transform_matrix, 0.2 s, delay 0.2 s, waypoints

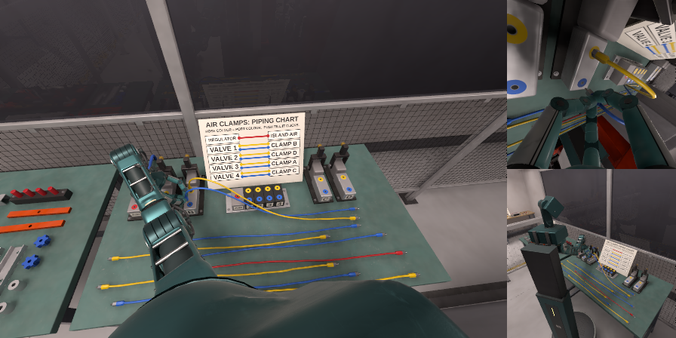R 560 -43 104, -38 -54 -75, -47 -59 66, 0, tips 0 1 147, 10 6 151, -10 6 151. Base. Head -34 51. Camera 93 -43 750, 52 -35 -78, -56 -83 0
matrix: 0.799 -0.465 -0.380 0.560 -0.600 -0.593 -0.536 -0.043 0.024 0.657 -0.753 0.104; gripper: 0.000; thumb: 0.000 0.001 0.147; index: 0.010 0.006 0.151; middle: -0.010 0.006 0.151
base: 0.000 0.000 0.000
head: -0.593 0.889

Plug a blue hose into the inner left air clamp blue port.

matrix: 0.802 -0.450 -0.392 0.560 -0.597 -0.582 -0.552 -0.043 0.021 0.677 -0.736 0.101; gripper: 0.036; thumb: 0.000 0.021 0.130; index: -0.025 -0.014 0.119; middle: 0.025 -0.014 0.118
